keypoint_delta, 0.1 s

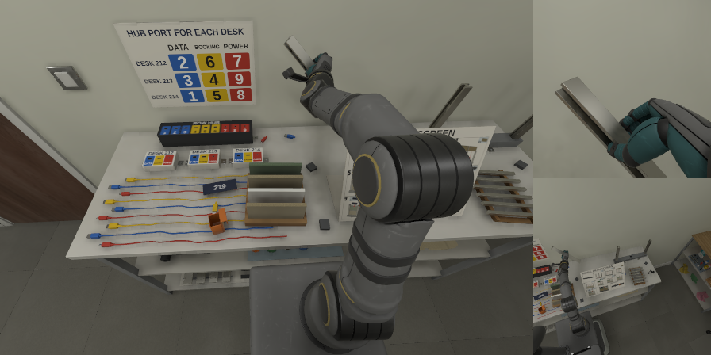R 129 342 645, -24 56 79, 65 -51 56, 12, tips 13 29 103, 17 54 105, 3 52 104. Base. Camera 694, 0 81 59, 100 0 0

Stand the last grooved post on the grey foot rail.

R500500501509494505493506492t502517493i500486495m500494498 B493456500
